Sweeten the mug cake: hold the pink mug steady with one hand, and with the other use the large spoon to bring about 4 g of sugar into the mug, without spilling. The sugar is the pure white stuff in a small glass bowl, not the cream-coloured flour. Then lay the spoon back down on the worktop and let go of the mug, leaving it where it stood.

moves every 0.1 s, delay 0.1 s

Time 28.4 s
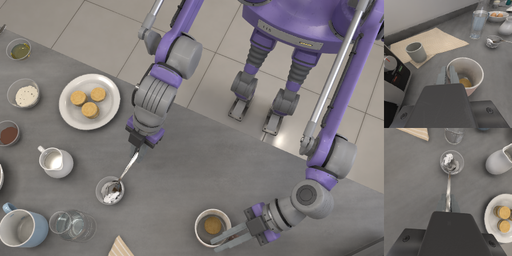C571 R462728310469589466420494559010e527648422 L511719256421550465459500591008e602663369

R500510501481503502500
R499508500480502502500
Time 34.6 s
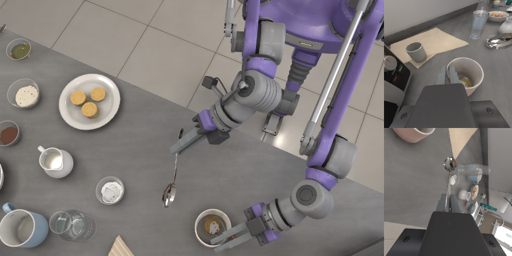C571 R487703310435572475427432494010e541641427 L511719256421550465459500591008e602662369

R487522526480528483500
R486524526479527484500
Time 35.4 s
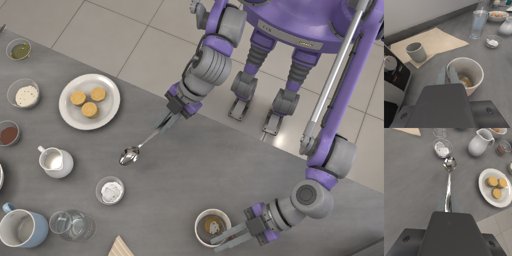C571 R475729331447577466438491578010e539636439 L511719256421550465459500591008e602662369

R494527509490508497500
R498519504496504499500
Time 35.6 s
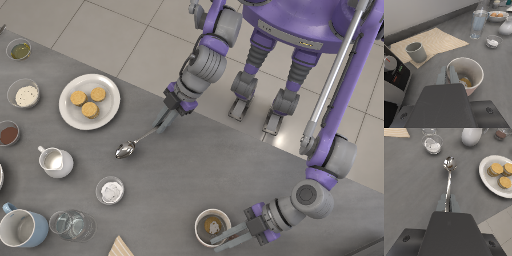C571 R473735333446576463443499582010e538637438 L511719256421550465459500591008e602662369

R500512501499501500526 L500500500500500500520
R500506500
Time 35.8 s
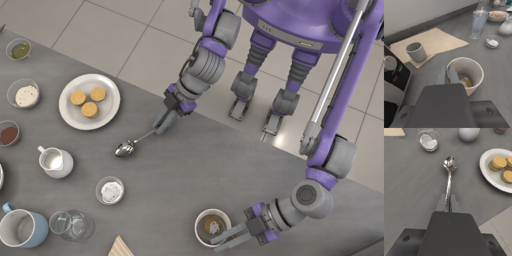C571 R473738333446575463444500583010e538637437 L511719256421551465459500591008e602663369

hold
hold
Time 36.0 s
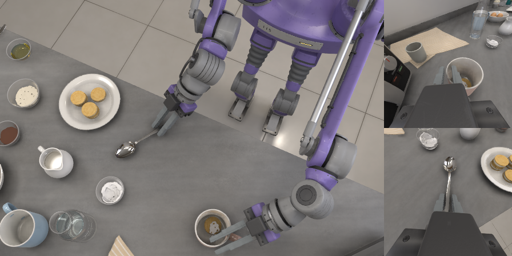C571 R473738333446575463443500583033e537637437 L511719256421551465459500591028e602662369

hold
hold
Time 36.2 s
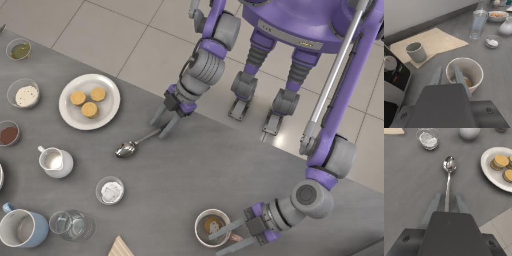C571 R473738333446575463443500582036e537637437 L511719256421550465459500591028e602662369

R500499500 L501499500
R500493500 L506492503
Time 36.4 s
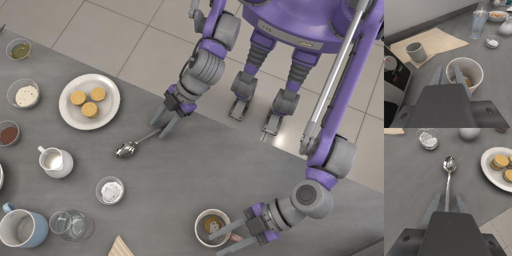C571 R473738333446575463443500582036e537637437 L511719256421550465459500591028e602662369

R501485500 L513482506
R502472502 L523469510
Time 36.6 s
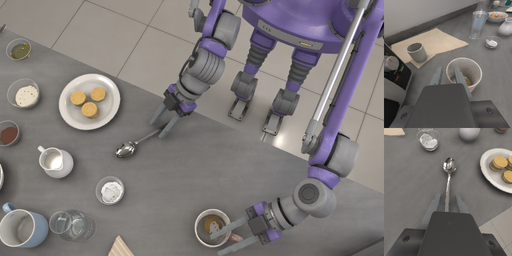C571 R473735333446576463443500582036e538637438 L513715257421550465459500591028e604660371

R504460503 L530460513
R505455504 L527464512
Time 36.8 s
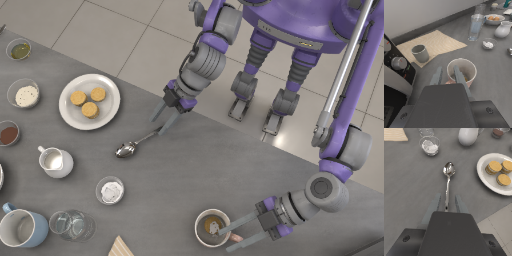C571 R474727334446576463443500582036e540635443 L519707260421550465459500591028e607654376

R506457504 L518476508
R504467502 L508489503
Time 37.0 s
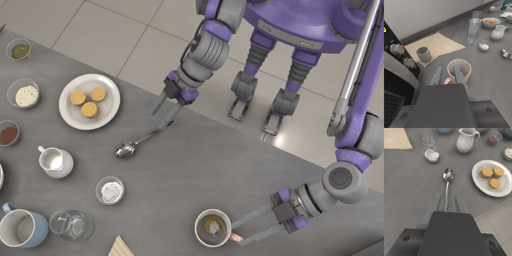C571 R475717335446576463443500582036e542633448 L524701262421550465459500591028e610650379

R502479501
R501490500 L500500499
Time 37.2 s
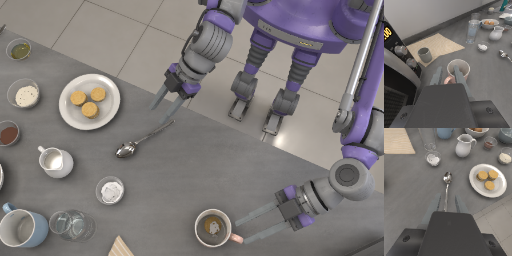C571 R476713335446576463443500582036e543632450 L524701262421550465459500591028e610650379

L500500500
hold
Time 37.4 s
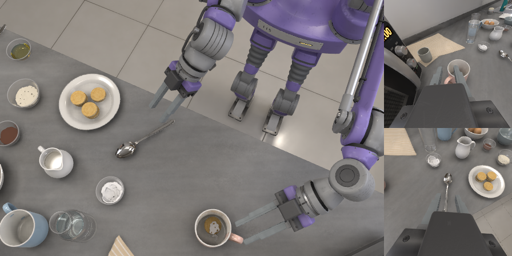C571 R476712335446576463443500582036e543632451 L524701262421550465459500591028e610650379

L500500500
hold
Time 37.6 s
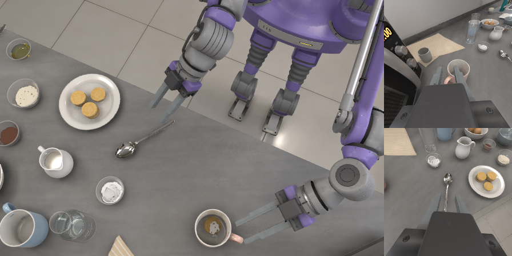C571 R476712335446575463443500582036e543632451 L524701262421550465459500591028e610650380

hold
hold
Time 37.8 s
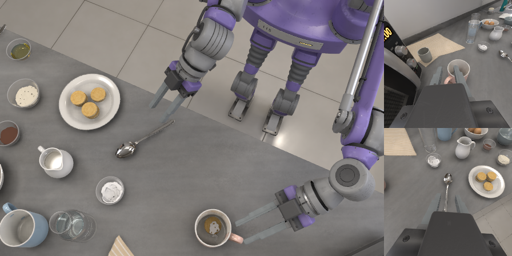C571 R476712335446575463443500582036e543632451 L524701262421550465459500591028e610650380

hold
hold
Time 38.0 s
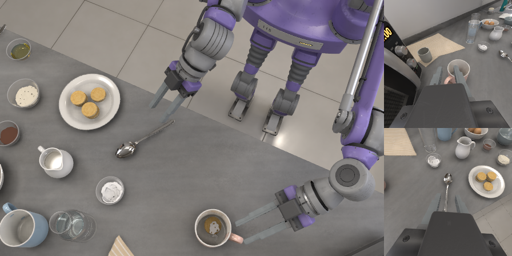C571 R476712335446575463443500582036e543632451 L524701262421550465459500591028e610650379

hold
